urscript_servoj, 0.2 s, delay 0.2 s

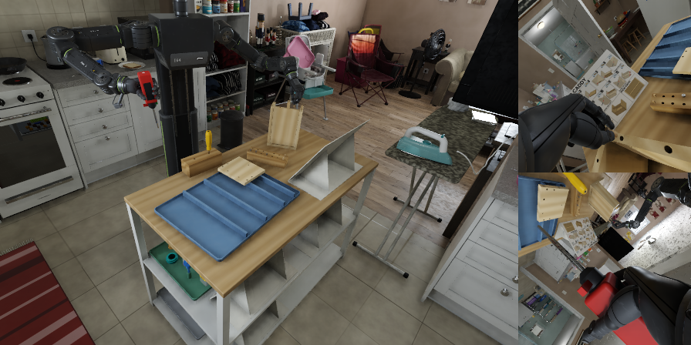R joints 85 91 -104 115 28 27 -39, 515 -300 1236, 99 17 -1, -17 99 0, 30, tips 12 -1 106, 22 45 100, 4 38 100, -12 39 99, -24 48 90. L joints -12 55 19 113 53 -65 7, 458 432 1076, 7 1 -100, -100 3 -7, 0, tips 13 -33 105, 20 -46 106, 5 -43 105, -9 -35 50, -18 -34 45. Torso joints 892. Base. Camera 1570 -584 1646, -66 49 -57, 55 83 7
servoj([1.4896, 1.5829, -1.8227, 2.0039, 0.4878, 0.4701, -0.6827]) # right
rq_move(159) # right
set_thumb([0.012, -0.001, 0.106]) # right
set_index([0.022, 0.045, 0.100]) # right
set_middle([0.004, 0.038, 0.100]) # right
set_ring([-0.012, 0.039, 0.099]) # right
set_little([-0.024, 0.048, 0.090]) # right
servoj([-0.2073, 0.9527, 0.3233, 1.9703, 0.9275, -1.1357, 0.1306]) # left
rq_move(255) # left
set_thumb([0.013, -0.033, 0.105]) # left
set_index([0.020, -0.046, 0.106]) # left
set_middle([0.005, -0.043, 0.105]) # left
set_ring([-0.009, -0.035, 0.050]) # left
set_little([-0.018, -0.034, 0.045]) # left
set_torso([0.892])
set_base([0.000, 0.000, 0.0000])

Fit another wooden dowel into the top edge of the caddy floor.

servoj([1.4908, 1.5848, -1.8210, 2.0071, 0.4809, 0.4658, -0.6741]) # right
rq_move(207) # right
set_thumb([0.010, 0.023, 0.108]) # right
set_index([0.016, 0.032, 0.093]) # right
set_middle([0.005, 0.031, 0.095]) # right
set_ring([-0.009, 0.032, 0.093]) # right
set_little([-0.020, 0.042, 0.087]) # right
servoj([-0.2157, 0.9406, 0.3142, 1.9597, 0.9135, -1.1167, 0.1220]) # left
set_thumb([0.014, -0.040, 0.103]) # left
set_index([0.019, -0.042, 0.104]) # left
set_middle([0.005, -0.042, 0.104]) # left
